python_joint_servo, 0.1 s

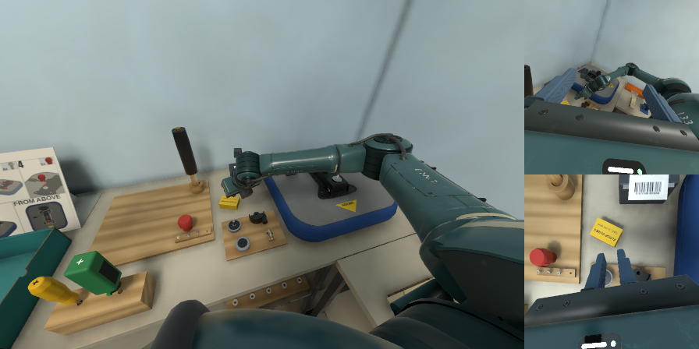R joints 80 34 -94 101 -128 67 65, 549 -104 136, 51 8 -86, 18 -98 1, 20. L joints 44 54 7 116 -53 71 -11, 376 207 531, 25 -97 -7, -96 -25 15, 110. Torso joints 430. Base. Head -21 39. Camera 109 -30 569, 73 -27 -63, -35 -94 0
right.servo_j([1.404, 0.602, -1.646, 1.767, -2.238, 1.176, 1.137])
right.gripper.move(0.020)
left.servo_j([0.761, 0.938, 0.118, 2.024, -0.930, 1.245, -0.196])
left.gripper.move(0.110)
torso.move(0.430)
base.move(0.000, 0.000, 0.000)
head.move(-0.361, 0.680)

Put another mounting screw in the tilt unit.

right.servo_j([1.372, 0.453, -1.672, 1.717, -2.281, 1.196, 1.200])
